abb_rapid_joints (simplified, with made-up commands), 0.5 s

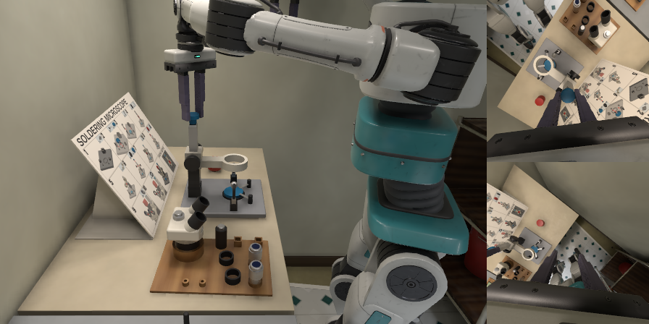R joints 142 51 -114 103 -55 101 91, 389 -260 435, 0 0 -100, -67 -74 0, 53. L joints 98 9 -92 63 -83 93 -151, 551 44 267, 1 0 -100, 42 91 1, 34. Torso joints 396. Base. Camera 164 805 535, 27 -86 -43, -95 -32 3
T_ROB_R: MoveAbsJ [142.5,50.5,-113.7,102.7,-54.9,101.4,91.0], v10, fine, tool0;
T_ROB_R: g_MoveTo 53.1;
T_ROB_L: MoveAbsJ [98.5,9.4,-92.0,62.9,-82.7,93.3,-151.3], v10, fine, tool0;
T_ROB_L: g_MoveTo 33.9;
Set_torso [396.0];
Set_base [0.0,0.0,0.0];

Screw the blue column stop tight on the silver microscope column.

T_ROB_L: MoveAbsJ [98.6,8.9,-92.3,62.5,-82.8,93.6,-150.3], v10, fine, tool0;
T_ROB_L: g_MoveTo 45.7;
